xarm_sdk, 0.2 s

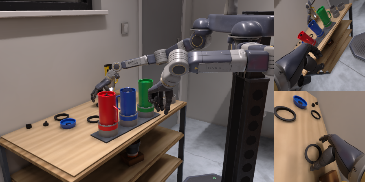R 662 -403 57, 0 0 -100, 99 17 0, 96, tips 15 -12 123, 24 106 124, 6 107 125, -10 40 66, -22 40 59. L 444 284 243, -1 1 -100, -29 96 2, 24, tips 15 -27 124, 24 -66 125, 6 -66 125, -10 -40 66, -21 -39 59. Base. Camera 697 1148 615, -16 -94 -31, -98 17 -1
right.set_servo_cartesian([661.7, -402.7, 57.4, 179.9, 0.0, 99.9])
right.set_gripper_position(850)
right.move_thumb(14.8, -12.0, 123.0)
right.move_index(24.2, 105.5, 123.8)
right.move_middle(6.4, 106.9, 125.0)
right.move_ring(-10.3, 40.0, 65.7)
right.move_little(-21.8, 39.6, 59.1)
left.set_servo_cartesian([444.2, 284.3, 243.1, 179.0, -0.3, -162.9])
left.set_gripper_position(213)
left.move_thumb(15.1, -27.1, 124.1)
left.move_index(23.9, -66.1, 125.2)
left.move_middle(6.0, -66.2, 124.8)
left.move_ring(-9.6, -40.0, 65.8)
left.move_little(-20.9, -39.4, 59.5)
base.move(0.0, 0.0, 0.0)

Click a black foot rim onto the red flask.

right.set_servo_cartesian([660.6, -402.5, 35.6, 180.0, -0.1, 99.9])
right.move_thumb(14.4, -11.7, 123.1)
right.move_index(24.8, 106.1, 123.7)
right.move_ring(-10.4, 40.0, 65.8)
right.move_little(-21.6, 39.6, 59.1)
left.set_servo_cartesian([444.1, 284.3, 243.1, 179.0, -0.3, -162.9])
left.move_thumb(15.6, -26.9, 123.9)
left.move_index(23.9, -66.7, 125.2)
left.move_middle(6.0, -65.9, 124.8)
left.move_ring(-9.6, -40.1, 65.8)
left.move_little(-21.0, -39.2, 59.3)
base.move(-0.1, -0.2, 0.0)
